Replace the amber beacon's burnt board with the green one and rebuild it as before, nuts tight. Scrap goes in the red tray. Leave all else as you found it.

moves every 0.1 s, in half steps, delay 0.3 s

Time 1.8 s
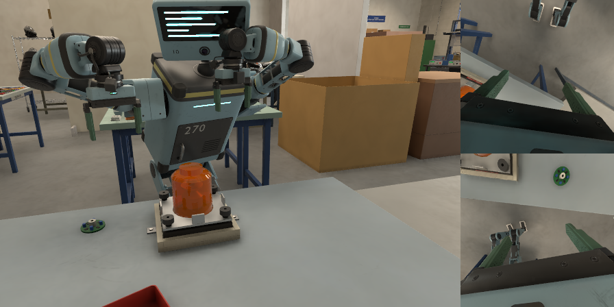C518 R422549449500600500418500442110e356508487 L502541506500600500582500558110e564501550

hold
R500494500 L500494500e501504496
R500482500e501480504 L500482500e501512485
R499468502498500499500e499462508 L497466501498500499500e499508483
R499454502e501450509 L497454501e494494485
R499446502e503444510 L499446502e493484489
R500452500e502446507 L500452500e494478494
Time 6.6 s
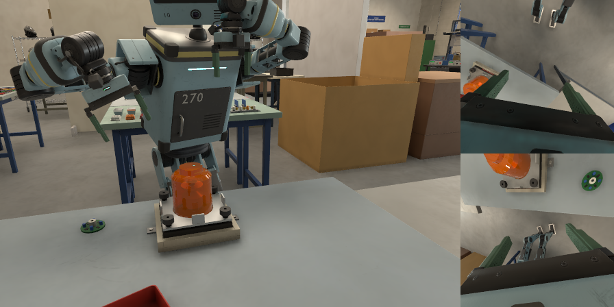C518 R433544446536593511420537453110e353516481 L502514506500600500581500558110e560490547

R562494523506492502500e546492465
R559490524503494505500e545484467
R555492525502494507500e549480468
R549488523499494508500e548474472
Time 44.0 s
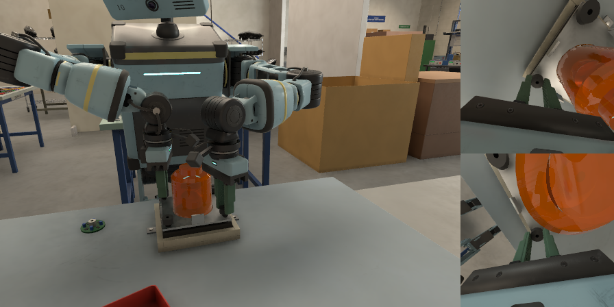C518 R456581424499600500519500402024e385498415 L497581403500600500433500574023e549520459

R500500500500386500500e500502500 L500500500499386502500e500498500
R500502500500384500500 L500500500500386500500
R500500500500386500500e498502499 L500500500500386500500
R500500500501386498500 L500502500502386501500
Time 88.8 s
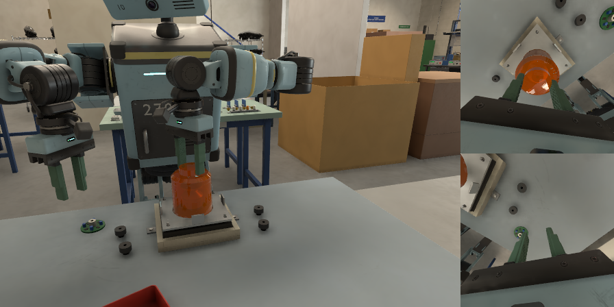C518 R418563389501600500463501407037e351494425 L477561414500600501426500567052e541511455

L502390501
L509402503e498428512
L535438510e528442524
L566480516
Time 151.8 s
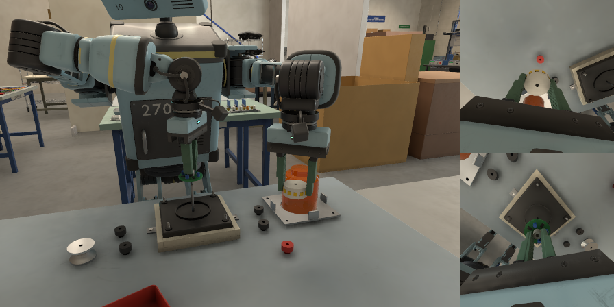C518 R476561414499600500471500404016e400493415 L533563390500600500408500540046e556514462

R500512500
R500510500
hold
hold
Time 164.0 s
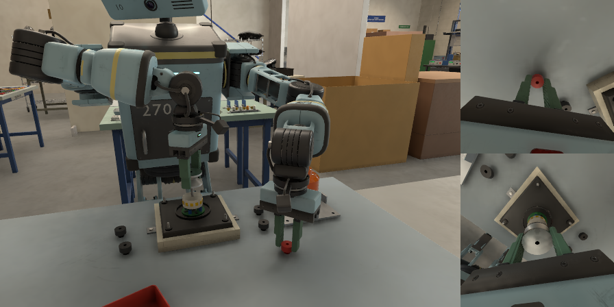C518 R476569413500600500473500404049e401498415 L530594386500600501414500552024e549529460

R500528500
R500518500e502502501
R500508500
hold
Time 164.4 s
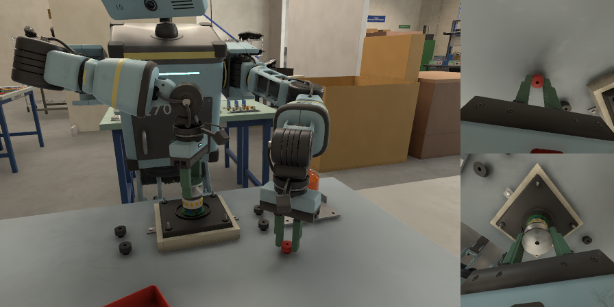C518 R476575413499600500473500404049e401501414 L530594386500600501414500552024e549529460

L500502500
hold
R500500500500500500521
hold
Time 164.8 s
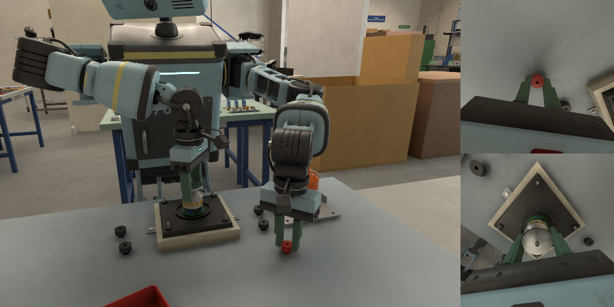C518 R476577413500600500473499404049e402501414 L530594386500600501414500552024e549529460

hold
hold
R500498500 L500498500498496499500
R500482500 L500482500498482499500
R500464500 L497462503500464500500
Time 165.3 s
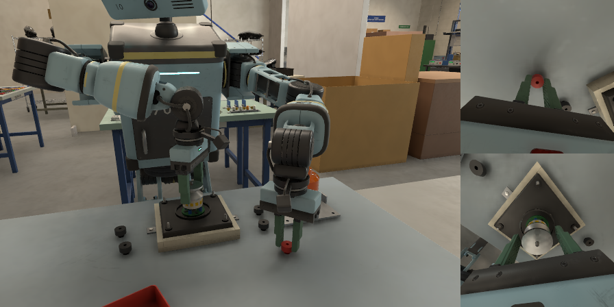C518 R476577413500600500473499404070e402501414 L530594386500600501414500552024e549529460

R498442499 L479446512502440501500
R498428499 L458442524502422501500
R489430496 L443444531500416500500
R470448488e467468504 L432454538500416500500
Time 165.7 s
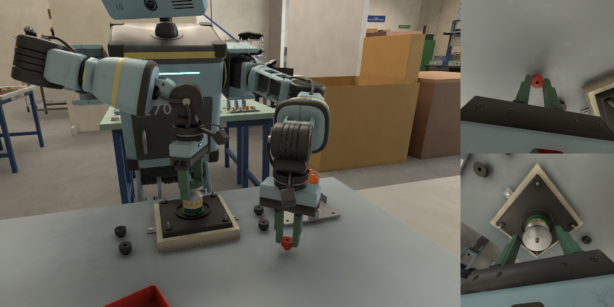C518 R476573413500600500473500404070e401500414 L530590386500600500408500539024e550527460

R455462483500502500500e455476502 L425464542502418501500
R441480476e443488500 L420464543502418501500
R426500471500502500500e430498500 L418462544502416501500
R417512465500504500500e422506501 L419464545500416500500
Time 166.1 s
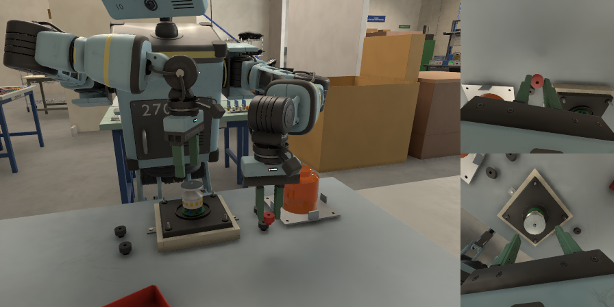C518 R473559412500600500473499404070e397493415 L518578393500600500402500481024e553523461

R415512465e420508505 L419462546500414500500e479486487
R412514466501504503500e422512507 L416464548502414501500e472486482
R407512462e420512513 L417460546502414501500
R398516459500504500500e413514519 L417464546502414501500
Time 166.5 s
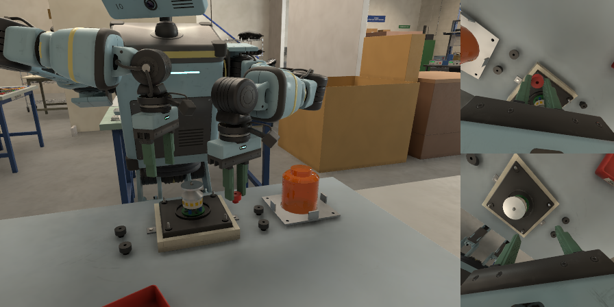C518 R458557406500600499471499404070e382491415 L501570401500600500431500428024e551521459

R394514458500504500500e413510526 L435476535500432500500
R396516458500504500500 L461498521500460500500
R417512465 L487510508502482501500
R443508476499502502500 L497506501
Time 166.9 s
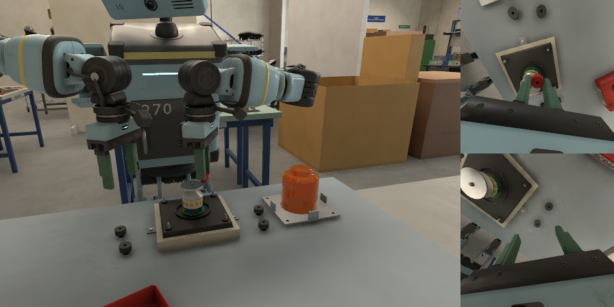C518 R438560397500600500468500405070e364494418 L483562411501600500488500401024e544518455

R472504488499502502500
R491502495
hold
R500500500
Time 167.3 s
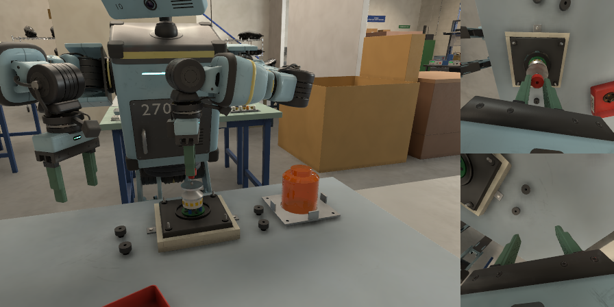C518 R420563390500600500466500406070e351497422 L477562414501600501507501400024e541519454

L500500500500498500500
hold
hold
L498506499
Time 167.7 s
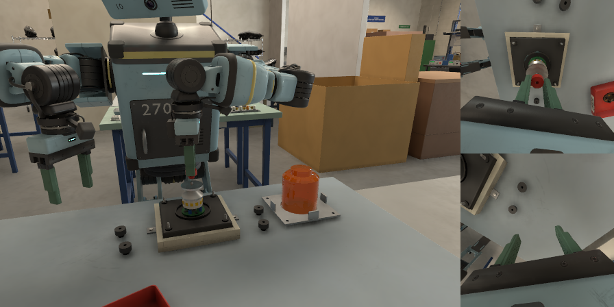C518 R418563389500600500466500406070e350498422 L477562414501600501507501400024e541519454

L498514499
L498516499
L500512500
L500510500
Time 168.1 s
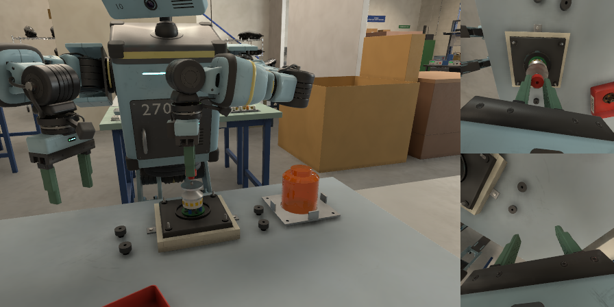C518 R418563389500600500466500406070e350498423 L477563414501600501508501400024e541519454

L500510500
hold
hold
hold
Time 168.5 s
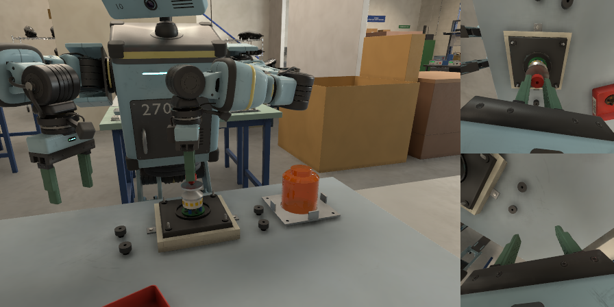C518 R418563389500600500466500406070e350498422 L477566414501600501508501400024e541520454

L498504499499532502500
L498504499499566502500
L498504499500592500500e504474499
L498504499500606500500
L500506500500614500500
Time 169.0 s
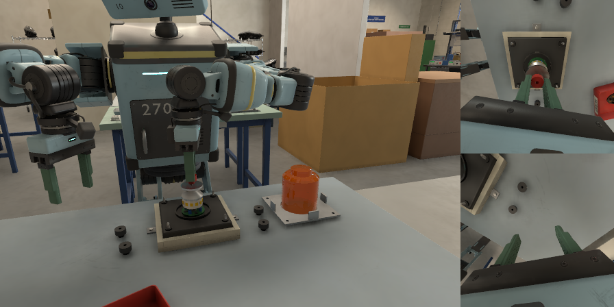C518 R418563389500600500466500406070e350498422 L477566414500600501499501400024e541520454

L500506500500616500500
L498506499500614500500
L498506499500616500500
L498506499500616500500
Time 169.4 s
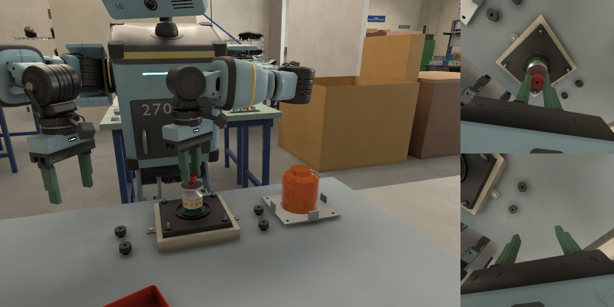C518 R418563389500600500466500406070e350498422 L477566414501600500431501428024e541517454

L498506499500616500500
L498506499500616500500
L498506499500616500500
L498506499500616500500
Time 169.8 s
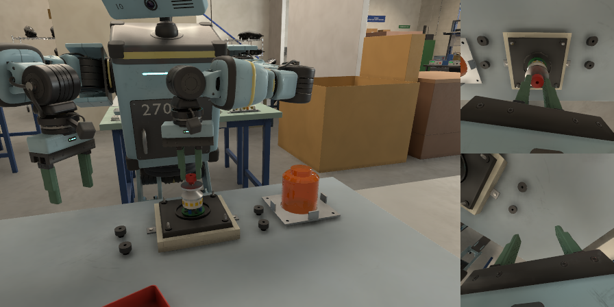C518 R418563389500600500466500406070e350498422 L477566414501600500400501504024e541516454

L498506499500614500500
L498506499500614500500
L498506499500616500500
L498506499500618500500
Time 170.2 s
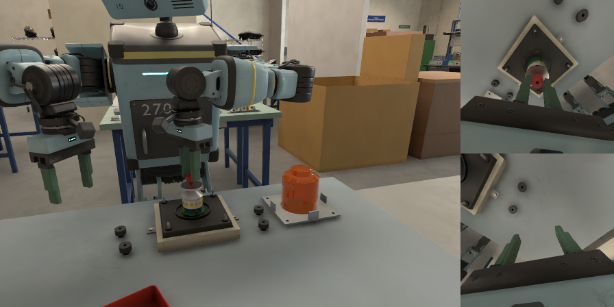C518 R418563389500600500466500406070e350498422 L477566414500600500438500578024e542516454

L498506499500616500500
L498506499500616500500
L498506499500616500500
L498506499500616500500
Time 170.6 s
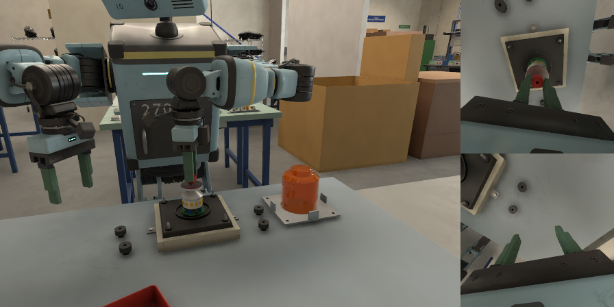C518 R418563389500600500466500406070e350498422 L477566414500600500517500598024e542515454

L498506499500616500500
L498506499500616500500
L500506500500616500500
L500506500500614500500
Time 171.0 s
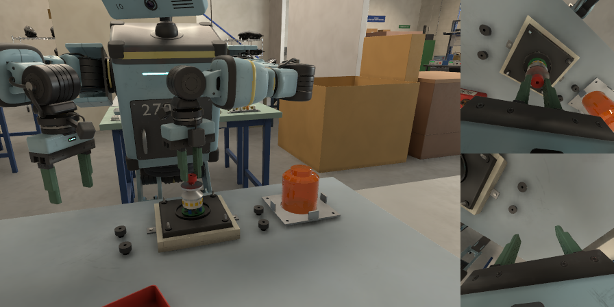C518 R418563389500600500466500406070e350498422 L477566414500600500586500551024e542515454

L500506500500602500500
L498506499500584500500
L498506499500550500500
L500506500500518500500
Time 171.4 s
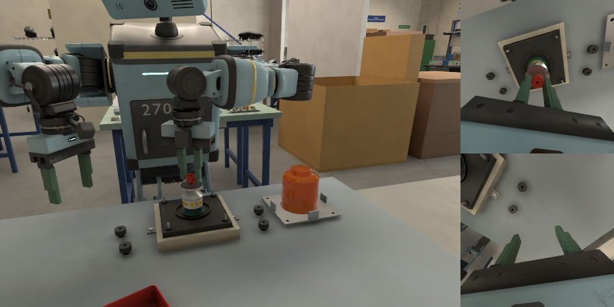C518 R418563389500600500466500406070e350498422 L477566414500600500595500469024e542515454

hold
hold
L500506500500500500510
L500506500500500500509
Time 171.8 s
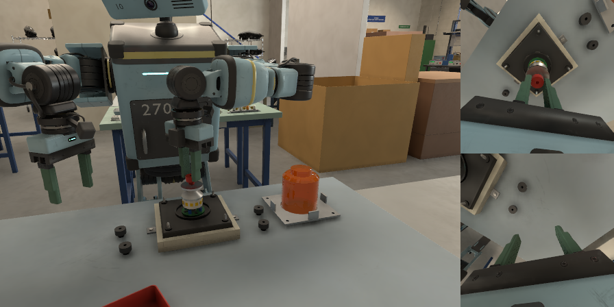C518 R418563389500600500466500406070e350498422 L477566414500600500576500435024e542515454

hold
hold
L498498499500486500500
L498498499500456500500
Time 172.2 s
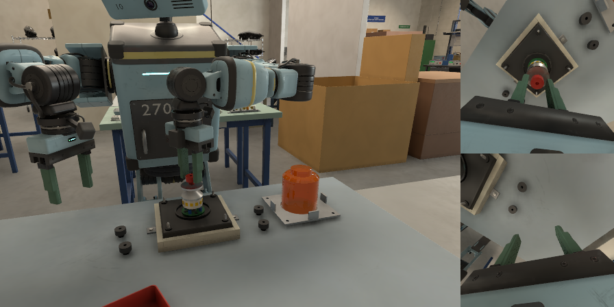C518 R418563389500600500466500406070e350498422 L477567414500600500576500435034e542515454

L500500500500426500500e498494499
L500500500500404500500
L500500500500392500500
L499500502500386500500
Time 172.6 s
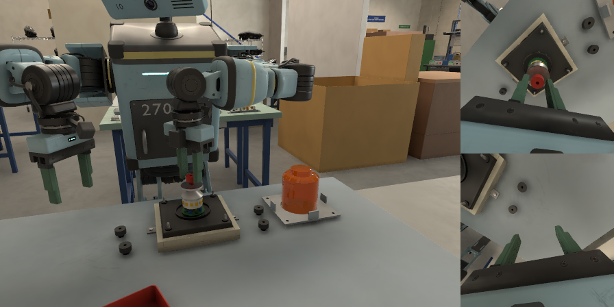C518 R418563389500600500466500406070e350498423 L477566413500600500584500446033e542515454

L500500500500384500500
L500500500500384500500
L500500500500386500500
L500500500500386500500
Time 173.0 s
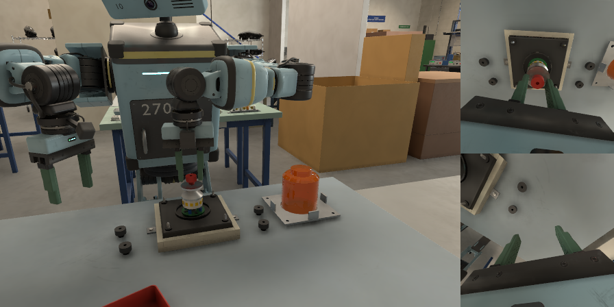C518 R418563389500600500466500406070e350498423 L477566414500600500598500520033e542515454

L500500500500386500500
L500500500500386500500e502496501
L500500500500384500500
L500500500500386500500
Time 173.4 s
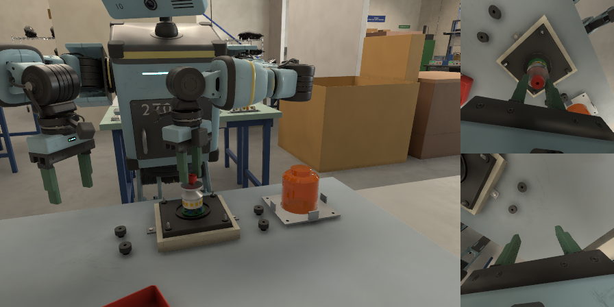C518 R418563389500600500466500406070e350498423 L477566414501600500549500587033e541515454

L500500500500386500500
L500500500500386500500
L500500500500386500500
L500500500500386500500
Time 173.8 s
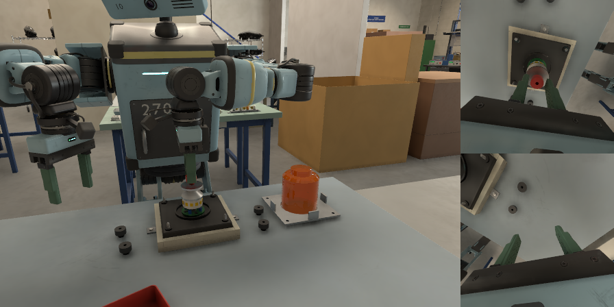C518 R418563389500600500466500406070e350498422 L477566414500600500466500594033e541515454

L500500500500384500500
L500500500500384500500
L500500500500386500500
L500500500500386500500
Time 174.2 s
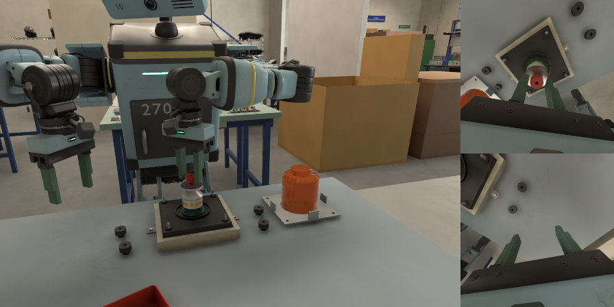C518 R418563389500600500466500406070e350498422 L477566414500600500407500537033e541516454

L500500500500386500500e500496500
L500500500500386500500
L500500500500386500500
L500500500500390500500
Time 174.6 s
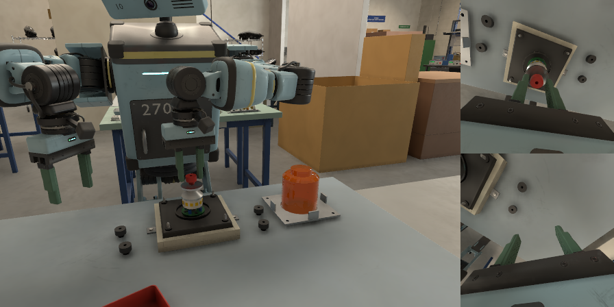C518 R418563389500600500466500406070e350498423 L477566414500600500411500454033e541517454

L500500500500406500500
L500500500502430501467
L500500500502464501500
hold
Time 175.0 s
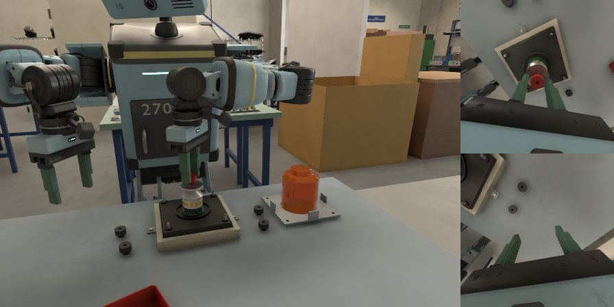C518 R418563389500600500466500406070e350498423 L477566414500600500475500403033e542517454

hold
L500500500500512500500
L500500500500540500500
L500500500500572500500
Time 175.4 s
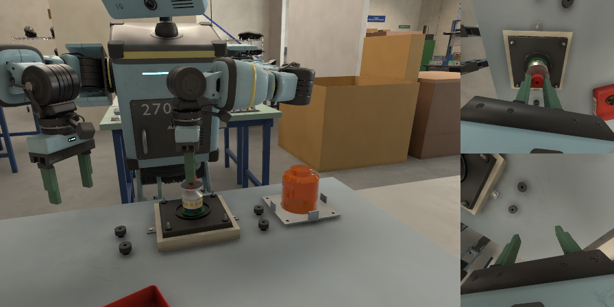C518 R418563389500600500466500406070e350498423 L477566414500600500507500400024e541517454

L500500500500596500500
L500500500500608500500
L500500500500612500500
L500500500500616500500
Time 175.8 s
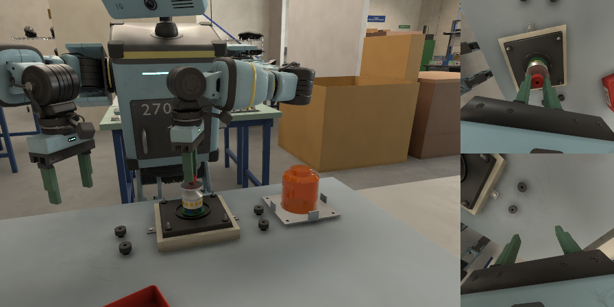C518 R418563389500600500466500406070e350498423 L477566414500600500479500402024e541517454

L500500500500616500500
L500500500500614500500
L498500499500614500500
L498500499500616500500
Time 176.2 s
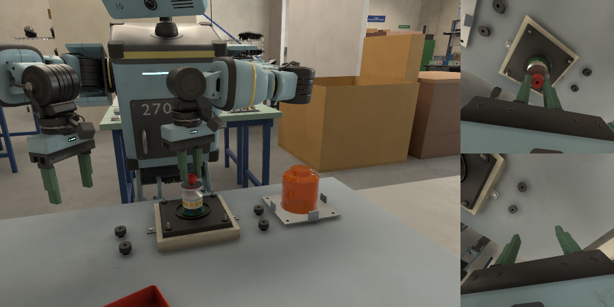C518 R418563389500600500466500406070e350498423 L477566414500600501414501449024e541517454

L498500499499616502500
L498500499499614502500
L498500499500614500500
L498500499500614500500
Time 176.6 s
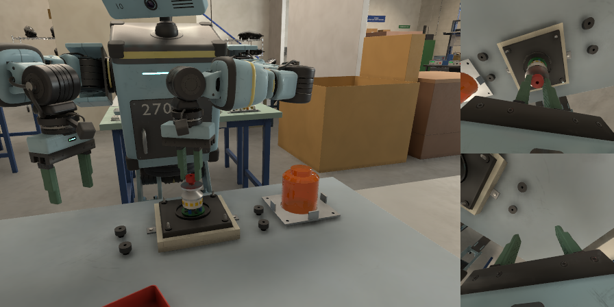C518 R418563389500600500466500406070e350498422 L477566414501600501405500532024e541516454

L498500499499614502500
L498500499499616502500
L498500499500616500500
L498500499500614500500
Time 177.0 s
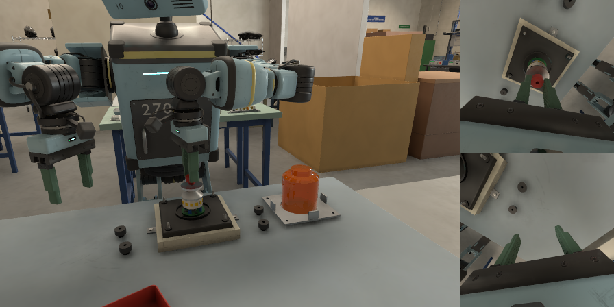C518 R418563389500600500466500406070e350498422 L477566414501600500461500592024e541516454

L498500499502614501500
L497500501502614501500
L497500501500616500500
L497500501500616500500
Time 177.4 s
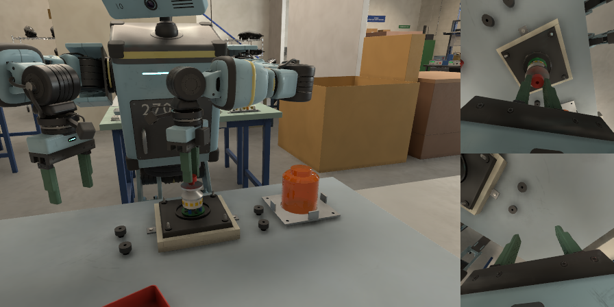C518 R418563389500600500466500406070e350498422 L477566414501600500545500590024e542515454

L497500501500616500500
L499500502502614501500
L499500502502610501500
L499500502500596500500
